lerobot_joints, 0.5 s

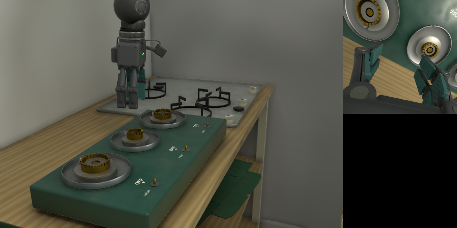R joints 128 1 26 96 -37 -37 47, 767 -4 155, 5 0 -100, 3 100 0, 74. Torso joints 715. Camera 545 884 417, 13 -94 -32, -99 -13 -1
{"j1.pos": 127.9, "j2.pos": 0.8, "j3.pos": 25.7, "j4.pos": 96.5, "j5.pos": -36.7, "j6.pos": -37.4, "j7.pos": 47.1, "grip.pos": 66, "t1.pos": 715.1}

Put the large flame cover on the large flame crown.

{"j1.pos": 126.0, "j2.pos": 10.3, "j3.pos": 21.9, "j4.pos": 94.1, "j5.pos": -39.5, "j6.pos": -39.6, "j7.pos": 38.4, "grip.pos": 67, "t1.pos": 715.0}
